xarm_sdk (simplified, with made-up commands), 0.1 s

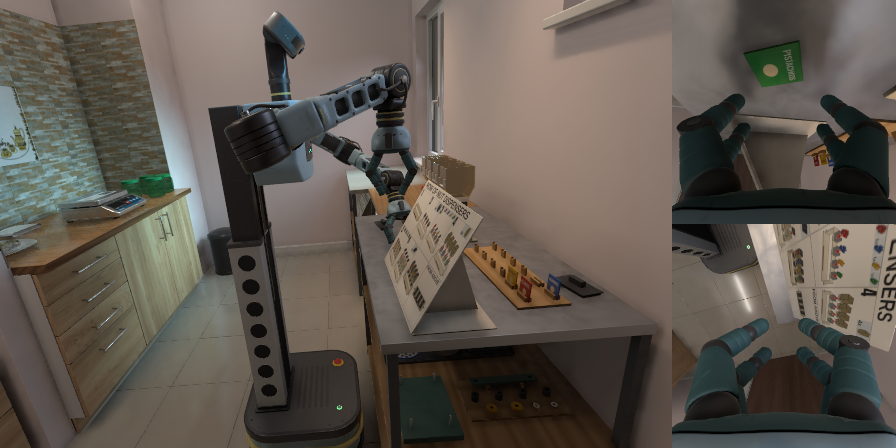R 322 -368 321, 0 -1 -100, 97 -25 0, 29, tips 19 -23 131, 19 23 131, -19 23 131, -19 -23 131. L 422 35 47, 9 -48 -87, 98 17 1, 78, tips 19 45 130, 19 -48 131, -19 -48 131, -19 47 131. Base. Camera 196 -1145 494, -1 95 -30, 100 -2 -9
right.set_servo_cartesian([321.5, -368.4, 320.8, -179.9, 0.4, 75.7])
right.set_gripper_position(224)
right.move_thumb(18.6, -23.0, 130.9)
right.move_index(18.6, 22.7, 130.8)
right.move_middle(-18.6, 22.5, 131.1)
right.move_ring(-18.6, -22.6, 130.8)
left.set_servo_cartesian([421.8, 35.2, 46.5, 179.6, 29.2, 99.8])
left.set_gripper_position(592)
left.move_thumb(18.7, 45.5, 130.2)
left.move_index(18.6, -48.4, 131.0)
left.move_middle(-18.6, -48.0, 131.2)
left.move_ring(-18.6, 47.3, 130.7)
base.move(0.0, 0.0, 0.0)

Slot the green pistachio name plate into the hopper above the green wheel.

right.set_servo_cartesian([321.5, -368.6, 320.8, -179.9, 0.4, 75.7])
right.set_gripper_position(227)
right.move_thumb(18.6, -23.3, 130.6)
right.move_index(18.6, 23.6, 131.0)
right.move_middle(-18.6, 22.8, 131.2)
right.move_ring(-18.6, -22.9, 130.9)
left.set_servo_cartesian([414.7, 38.2, 46.9, 179.8, 22.1, 80.8])
left.set_gripper_position(415)
left.move_thumb(18.7, 31.6, 115.0)
left.move_index(18.6, -33.9, 116.8)
left.move_middle(-18.6, -34.0, 116.9)
left.move_ring(-18.6, 32.8, 116.1)
